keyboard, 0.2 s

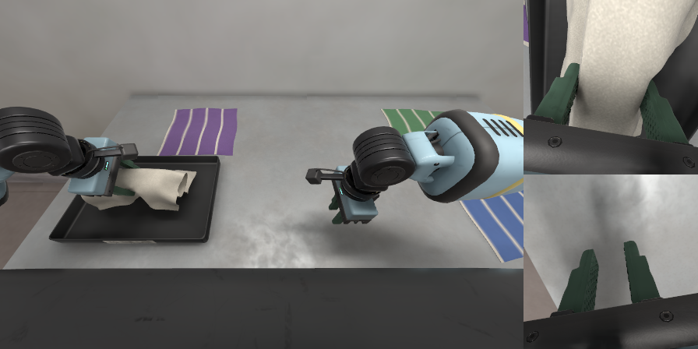R 183 423 180, 0 100 -2, -1 2 100, 26. L -329 384 251, -1 95 30, 0 30 -95, 54. Base. Head 0 55. Camera 1312, 0 82 57, 100 0 0

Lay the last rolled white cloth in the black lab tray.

L> a3 x10
